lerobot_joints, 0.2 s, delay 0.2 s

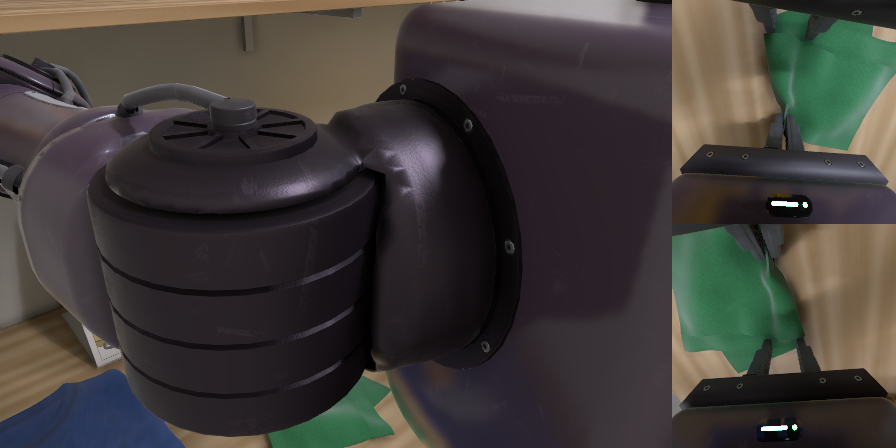R joints 88 2 -126 70 -53 11 64, 503 -5 796, -1 3 -100, 99 15 0, 34. L joints 91 23 -127 89 -50 2 78, 478 108 801, 2 -7 -100, -98 -20 0, 4. Torso joints 761. Base. Camera -104 269 1365, 82 -37 -44, -41 -91 0
{"right_j1.pos": 88.3, "right_j2.pos": 1.6, "right_j3.pos": -126.5, "right_j4.pos": 70.2, "right_j5.pos": -52.9, "right_j6.pos": 10.5, "right_j7.pos": 64.3, "right_grip.pos": 31, "left_j1.pos": 91.0, "left_j2.pos": 22.8, "left_j3.pos": -126.7, "left_j4.pos": 89.4, "left_j5.pos": -49.7, "left_j6.pos": 1.7, "left_j7.pos": 78.2, "left_grip.pos": 4, "t1.pos": 760.5, "forward.pos": 0.0, "left.pos": 0.0, "turn_left.pos": 0.0}

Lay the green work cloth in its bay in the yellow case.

{"right_j1.pos": 87.6, "right_j2.pos": 1.2, "right_j3.pos": -126.8, "right_j4.pos": 69.4, "right_j5.pos": -52.8, "right_j6.pos": 10.4, "right_j7.pos": 64.0, "right_grip.pos": 31, "left_j1.pos": 90.9, "left_j2.pos": 22.7, "left_j3.pos": -126.8, "left_j4.pos": 89.0, "left_j5.pos": -49.7, "left_j6.pos": 1.8, "left_j7.pos": 78.1, "left_grip.pos": 6, "t1.pos": 760.3, "forward.pos": 0.1, "left.pos": 0.0, "turn_left.pos": 0.0}
